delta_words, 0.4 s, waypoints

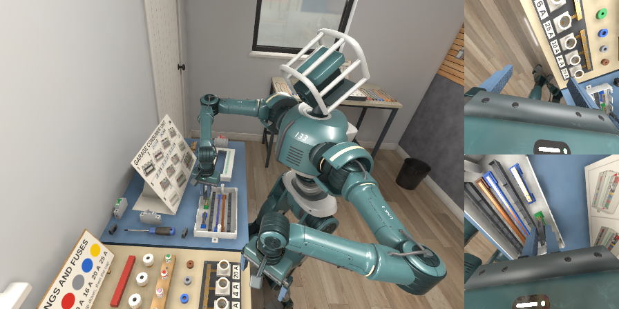R -66 763 771, 0 100 1, -97 -1 24, 16. L 122 650 342, 1 100 -1, -77 1 64, 110. Base. Camera 847, 4 58 81, 100 -6 0

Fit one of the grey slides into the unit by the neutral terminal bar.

R left 24 down 7 near 91 tipnear 1 ccw 11 close 16 L right 0 B500500500
